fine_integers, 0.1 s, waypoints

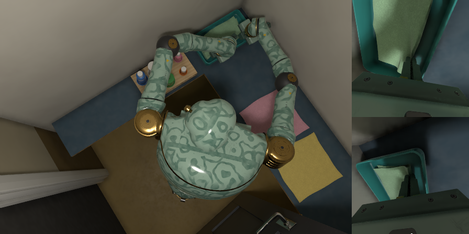R 663 -72 28, 19 20 -96, -67 -69 -27, 3. L 541 47 29, 19 20 -96, -67 -69 -28, 3. Base. Camera -47 118 1472, 15 3 -99, 22 -97 1
66306,-7210,2834,-26654,10887,-1435,316,54109,4653,2851,-26652,10852,-1536,320,0,0,0

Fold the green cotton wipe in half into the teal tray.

66202,-7265,2694,-26632,10867,-1474,189,53987,4587,2713,-26615,10854,-1540,0,7,7,3
